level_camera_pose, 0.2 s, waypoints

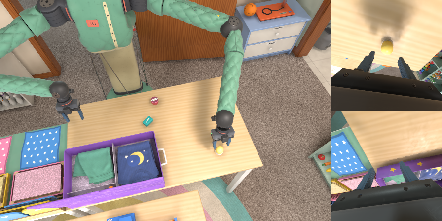R -565 1096 628, 5 97 -24, 98 0 19, 69. L 238 1180 489, 4 97 -24, 98 0 20, 66. Base. Camera 2048, -5 85 52, 100 5 0
R359774407505597476598500519069 L560795372504597476598500520066 B500500500

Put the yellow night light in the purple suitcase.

L559803372504597476598500520059
